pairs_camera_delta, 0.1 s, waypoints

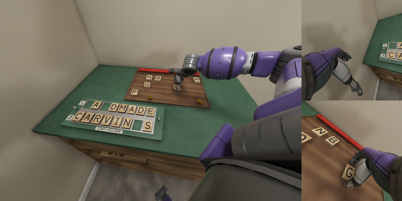R 171 -101 655, 0 68 73, 9 -73 68, 62, tips 15 8 124, 24 85 125, 6 86 126, -10 40 66. L -472 71 209, 0 68 73, 64 56 -52, 96, tips 15 12 123, 21 -106 124, 4 -106 125, -13 -107 122. Base. Head -40 47. Camera 448, 0 -68 -73

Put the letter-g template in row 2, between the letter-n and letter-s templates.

R: position x=+1 y=+7 z=+7 rotation rx=+0.0 ry=+0.4 rz=+0.4 grip=+1 thumb thumb_x=-1 thumb_y=+0 thumb_z=+0 index index_x=-1 index_y=+0 index_z=+0 middle middle_x=+0 middle_y=+0 middle_z=+0 ring ring_x=+0 ring_y=+0 ring_z=+0 | L: position x=+0 y=+0 z=+1 rotation rx=+0.1 ry=-0.1 rz=+0.0 | base forward=+0 left=+0 turn_left=+0.0 | head pan=+0.2 tilt=+0.0
